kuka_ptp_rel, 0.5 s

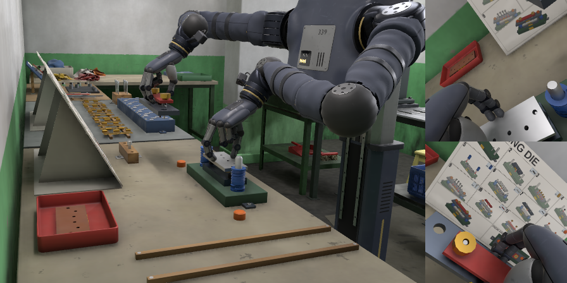R joints 96 65 -97 134 55 -79 80, 462 -230 178, -1 0 -100, 99 -10 -1, 26, tips 16 26 124, 24 67 125, 5 66 125, -10 42 56, -22 42 51. L joints 61 28 -86 132 26 -103 92, 404 36 80, 2 0 -100, -100 3 -2, 38, tips 12 -21 124, 24 -72 125, 7 -76 126, -10 -43 56, -22 -41 51. Torso joints 726. Base. Camera 917 945 352, -46 -86 -23, -89 46 3

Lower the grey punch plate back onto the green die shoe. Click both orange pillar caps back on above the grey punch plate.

R: GRIP(11.4)
L: PTP_REL {A1 -0.97, A2 0.15, A3 -1.01, A4 -0.66, A5 -1.58, A6 0.99, A7 0.12}
L: GRIP(22.7)
